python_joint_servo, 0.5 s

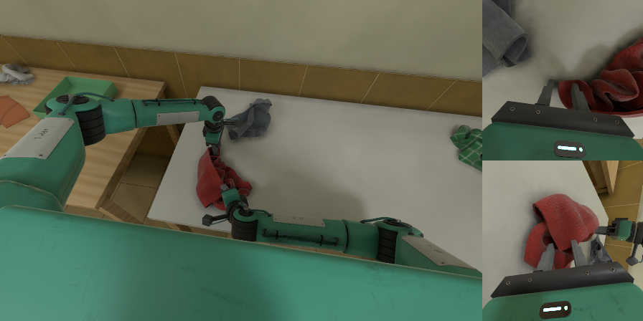R joints 33 17 -92 107 -17 -66 -18, 419 111 842, 67 42 -61, 52 32 79, 35. L joints 67 30 -98 75 77 -69 -42, 623 187 816, -6 0 -100, -100 2 6, 36. Torso joints 759. Base. Head 9 57. Camera 124 11 1536, 53 8 -84, 15 -99 0
right.servo_j([0.574, 0.293, -1.612, 1.875, -0.288, -1.160, -0.323])
right.gripper.move(0.035)
left.servo_j([1.174, 0.518, -1.711, 1.304, 1.350, -1.204, -0.741])
left.gripper.move(0.036)
torso.move(0.759)
base.move(0.000, 0.000, 0.000)
head.move(0.148, 1.000)

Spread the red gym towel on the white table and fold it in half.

right.servo_j([0.582, 0.283, -1.605, 1.857, -0.275, -1.150, -0.327])
left.servo_j([1.169, 0.516, -1.711, 1.298, 1.348, -1.200, -0.744])
head.move(0.147, 1.000)
